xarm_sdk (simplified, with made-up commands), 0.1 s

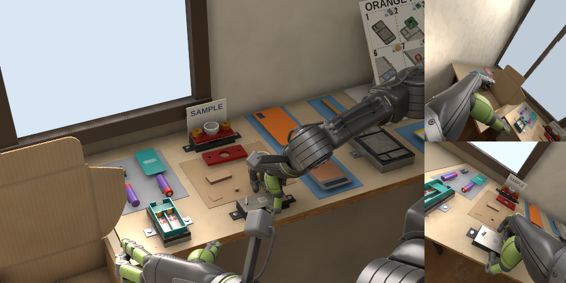R 495 8 15, 7 14 -99, 94 -35 2, 32, tips 16 15 108, 16 79 109, 7 43 74, -10 40 65, -22 40 58. L 275 405 289, 76 -53 -38, -60 -79 -9, 96, tips 15 12 123, 21 -106 124, 4 -106 125, -13 -107 122, -28 -104 102. Base. Camera -271 795 900, 63 -54 -56, -67 -74 -4
right.set_servo_cartesian([494.6, 8.4, 14.8, 179.0, -9.3, 69.7])
right.set_gripper_position(281)
right.move_thumb(15.6, 14.6, 107.8)
right.move_index(15.6, 79.3, 108.7)
right.move_middle(6.6, 43.2, 73.8)
right.move_ring(-9.7, 39.7, 65.2)
right.move_little(-21.8, 40.0, 57.8)
left.set_servo_cartesian([275.0, 405.4, 289.4, -166.1, -66.7, -49.8])
left.set_gripper_position(850)
left.move_thumb(15.0, 12.0, 123.1)
left.move_index(21.1, -105.7, 124.2)
left.move_middle(4.0, -106.2, 125.3)
left.move_ring(-12.6, -106.9, 121.5)
left.move_little(-28.2, -104.4, 102.2)
base.move(0.0, 0.0, 0.0)

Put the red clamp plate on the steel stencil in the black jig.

right.set_servo_cartesian([494.5, 7.9, 27.1, 179.1, -9.4, 69.7])
right.set_gripper_position(285)
right.move_thumb(15.5, 14.3, 107.8)
right.move_index(15.6, 79.5, 108.7)
right.move_middle(6.6, 42.8, 73.4)
right.move_ring(-9.7, 40.7, 68.2)
right.move_little(-21.7, 40.2, 57.7)
left.set_servo_cartesian([275.2, 405.2, 289.5, -166.0, -66.7, -49.9])
base.move(0.0, -0.2, 0.0)
